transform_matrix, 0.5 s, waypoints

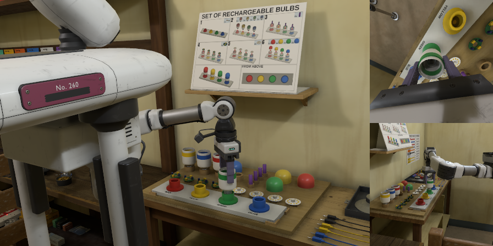R 660 -58 921, -1 0 -100, 66 75 0, 57. Base. Camera -325 -634 1378, 78 58 -23, 58 -81 -6
matrix: -0.747 0.665 -0.008 0.660 0.665 0.747 0.002 -0.058 0.008 -0.004 -1.000 0.921; gripper: 0.057
base: 0.000 0.000 0.000

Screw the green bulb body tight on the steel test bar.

matrix: -0.611 0.792 -0.002 0.661 0.792 0.611 0.000 -0.059 0.002 -0.001 -1.000 0.920; gripper: 0.072
base: 0.000 0.000 -0.001
